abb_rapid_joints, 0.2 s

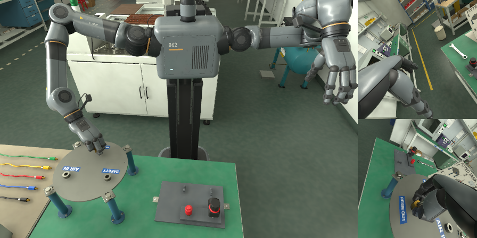R joints 57 116 -96 113 -28 31 97, 424 -376 184, -1 1 -100, 70 72 0, 14, tips 11 31 123, 25 59 123, 6 64 125, -14 43 57. L joints 20 92 14 125 87 -87 40, 497 341 471, 0 0 -100, -100 0 0, 96, tips 17 13 122, 29 -106 123, 6 -107 125, -18 -107 121. Torso joints 717. Base. Camera 989 -85 802, -76 3 -65, 5 100 -1
T_ROB_R: MoveAbsJ [57.0,115.9,-96.0,113.1,-28.3,30.8,97.2], vmax, fine, tool0;
T_ROB_R: g_MoveTo 13.6;
T_ROB_R: Set_thumb [11.2,31.2,122.8];
T_ROB_R: Set_index [24.6,58.9,123.0];
T_ROB_R: Set_middle [5.6,63.8,125.0];
T_ROB_R: Set_ring [-13.6,42.9,56.6];
T_ROB_L: MoveAbsJ [19.5,91.6,13.8,124.6,86.6,-87.1,40.3], vmax, fine, tool0;
T_ROB_L: g_MoveTo 96.0;
T_ROB_L: Set_thumb [16.9,12.6,122.0];
T_ROB_L: Set_index [29.1,-106.0,123.5];
T_ROB_L: Set_middle [5.6,-106.9,124.6];
T_ROB_L: Set_ring [-18.0,-107.0,121.0];
Set_torso [716.5];
Set_base [0.0,0.0,0.0];

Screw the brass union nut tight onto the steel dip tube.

T_ROB_R: MoveAbsJ [55.8,117.4,-95.2,115.3,-30.0,25.8,104.1], vmax, fine, tool0;
T_ROB_R: g_MoveTo 0.4;
T_ROB_R: Set_thumb [23.2,59.2,111.9];
T_ROB_R: Set_index [23.7,52.4,120.4];
T_ROB_R: Set_middle [5.6,44.4,115.9];
T_ROB_R: Set_ring [-13.5,43.0,56.7];
T_ROB_L: MoveAbsJ [19.8,91.8,13.4,124.6,86.7,-86.9,40.4], vmax, fine, tool0;
